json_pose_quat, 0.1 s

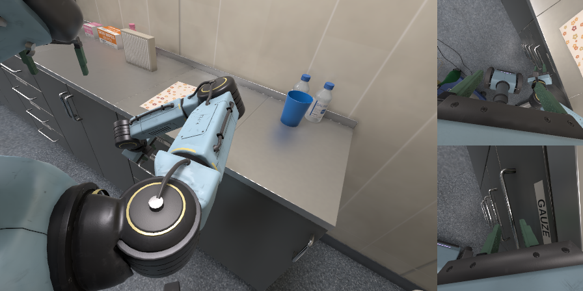R 487 -183 75, 48 -19 -85, 61 -63 49, 40. L 515 16 386, 0 0 -100, 0 -100 0, 110. Camera -108 -254 656, 70 -24 -67, -22 -97 12
{"right": {"position": [0.487, -0.183, 0.075], "rotation": [0.193, 0.882, 0.387, 0.188], "gripper": 0.040}, "left": {"position": [0.515, 0.016, 0.386], "rotation": [0.000, 1.000, 0.000, 0.000], "gripper": 0.110}}

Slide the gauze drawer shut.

{"right": {"position": [0.457, -0.160, 0.100], "rotation": [0.193, 0.882, 0.387, 0.189], "gripper": 0.079}}
